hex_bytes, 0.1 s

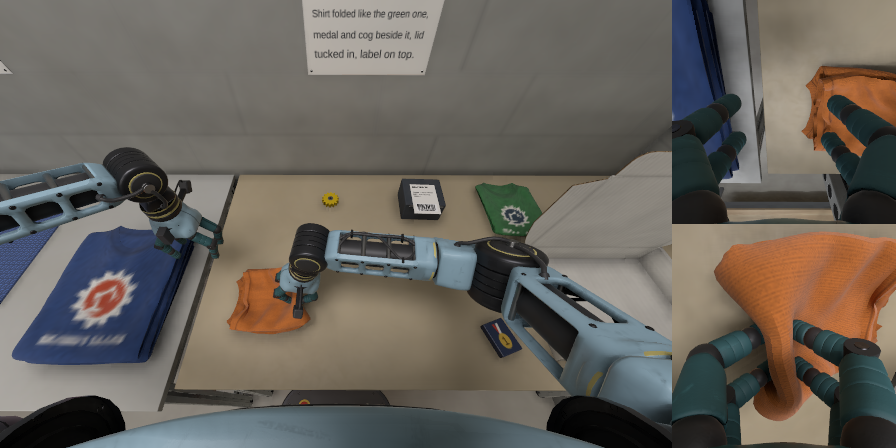R -100 610 231, -26 97 0, -97 -26 0, 5, tips 19 -12 128, 19 9 128, -19 12 129, -19 -10 128. L -310 509 299, 0 100 0, 100 0 0, 69, tips 18 43 131, 19 -42 131, -19 -43 131, -19 42 131. Base. Head 0 54. Camera 670, 0 81 58, 100 0 0

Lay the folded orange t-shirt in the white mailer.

7FD80B7788397FF800FFF800800800800800800800800800800800800800800800800800800607800800800800800800800800800800800800800800800800800
